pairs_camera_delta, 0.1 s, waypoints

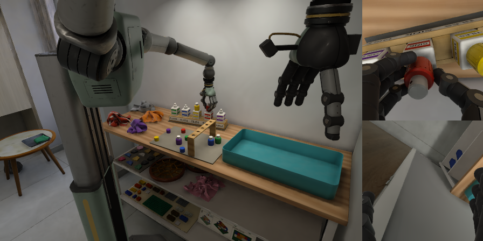R 234 -17 399, 5 91 41, 0 -41 91, 126, tips 0 -75 145, 23 74 147, 0 74 147, -23 74 147. L 189 -93 1486, 4 91 40, -73 -25 63, 31, tips 0 21 145, 23 -17 145, 0 -28 147, -23 -17 145. Base. Camera 670, -5 -91 -41

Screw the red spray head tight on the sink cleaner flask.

R: position x=+0 y=+0 z=-1 rotation rx=+0.1 ry=+0.0 rz=+0.0 | L: position x=+1 y=+0 z=+1 rotation rx=+1.4 ry=+33.6 rz=+14.6 grip=-15 thumb thumb_x=+0 thumb_y=+0 thumb_z=+0 index index_x=+0 index_y=-3 index_z=+1 middle middle_x=+0 middle_y=+7 middle_z=-1 ring ring_x=+0 ring_y=-3 ring_z=+1 | base forward=+0 left=+0 turn_left=-0.1
